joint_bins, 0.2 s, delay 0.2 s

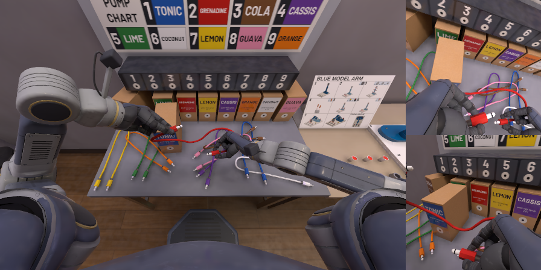R joints 75 72 -110 136 42 -37 76, 344 -51 991, -7 63 -78, 98 19 7, 6, tips 15 30 124, 16 57 126, 7 45 63, -10 43 56, -22 42 51. L joints 57 68 -49 130 89 -98 107, 346 96 1121, -16 -79 -59, -81 -23 54, 6, tips 16 -31 124, 16 -58 126, 7 -45 62, -10 -43 55, -22 -42 50. Torso joints 591. Base. Head 0 55. Camera 103 0 1441, 57 0 -82, 0 -100 0

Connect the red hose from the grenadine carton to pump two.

111 148 173 117 188 88 171 0 128 128 128 128 128 128 128 128 128 128 128 128 128 128 128 130 125 124 130 123 129 125 0 128 128 128 128 128 128 128 128 128 128 128 128 128 128 128 129 128 128 128 128 128
